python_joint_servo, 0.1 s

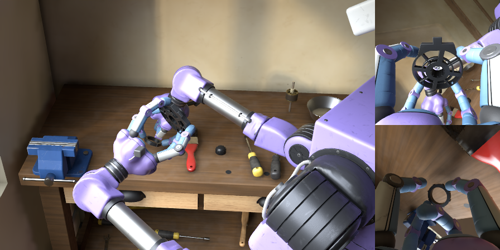R joints 39 -9 63 26 -91 -97, 802 -133 56, 42 13 -90, -58 80 -16, 0, tips 0 -45 179, 35 2 181, 0 -26 113, -38 3 183. L joints 20 0 80 147 -111 49, 575 11 307, -8 -94 34, -99 10 3, 104, tips 0 63 178, 63 0 178, 0 -60 178, -60 0 178. Camera -190 772 1066, 56 -59 -58, -73 -69 0
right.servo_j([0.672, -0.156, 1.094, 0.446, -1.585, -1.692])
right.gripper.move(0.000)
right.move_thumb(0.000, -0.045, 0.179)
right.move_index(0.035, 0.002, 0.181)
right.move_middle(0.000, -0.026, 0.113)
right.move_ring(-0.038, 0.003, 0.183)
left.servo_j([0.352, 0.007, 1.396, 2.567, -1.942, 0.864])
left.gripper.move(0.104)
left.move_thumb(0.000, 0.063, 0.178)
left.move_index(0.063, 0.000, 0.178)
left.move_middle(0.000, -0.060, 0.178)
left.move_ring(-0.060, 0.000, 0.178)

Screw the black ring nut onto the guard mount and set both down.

right.servo_j([0.677, -0.150, 1.101, 0.487, -1.621, -1.297])
right.move_index(0.022, 0.000, 0.176)
right.move_middle(0.000, -0.026, 0.114)
right.move_ring(-0.028, 0.002, 0.179)
left.gripper.move(0.089)
left.move_thumb(0.000, 0.040, 0.173)
left.move_index(0.028, 0.007, 0.167)
left.move_middle(-0.001, -0.031, 0.170)
left.move_ring(-0.030, 0.000, 0.169)
